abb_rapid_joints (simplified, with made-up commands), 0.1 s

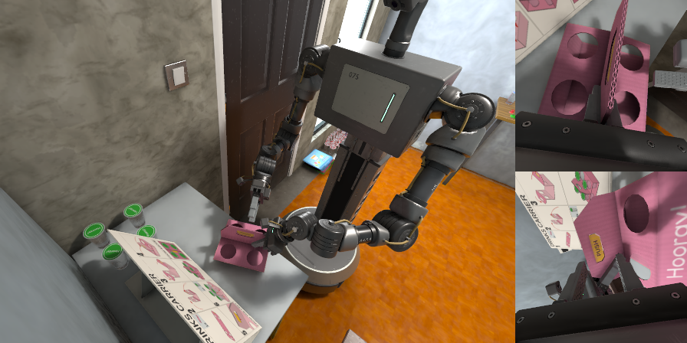R joints 1 8 -16 108 -23 -32 105, 551 -74 885, 79 52 -33, -27 -18 -95, 46. L joints 34 7 -34 80 -58 -44 42, 586 -11 830, 36 -54 -77, -83 -55 0, 4. Torso joints 789. Base. Camera 911 279 1581, -53 -50 -69, -73 68 6
T_ROB_R: MoveAbsJ [1.4,7.8,-16.2,107.8,-22.6,-32.3,104.5], v10, fine, tool0;
T_ROB_R: g_MoveTo 45.6;
T_ROB_L: MoveAbsJ [34.2,7.4,-34.3,79.5,-57.7,-44.4,41.6], v10, fine, tool0;
T_ROB_L: g_MoveTo 3.7;
Set_torso [788.6];
Set_base [0.0,0.0,0.0];

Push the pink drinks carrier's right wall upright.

T_ROB_R: MoveAbsJ [-4.4,10.6,-14.7,110.3,-22.7,-28.4,104.3], v300, fine, tool0;
T_ROB_R: g_MoveTo 51.7;
T_ROB_L: MoveAbsJ [34.1,7.4,-34.3,79.4,-57.5,-44.2,41.3], v10, fine, tool0;
T_ROB_L: g_MoveTo 5.0;
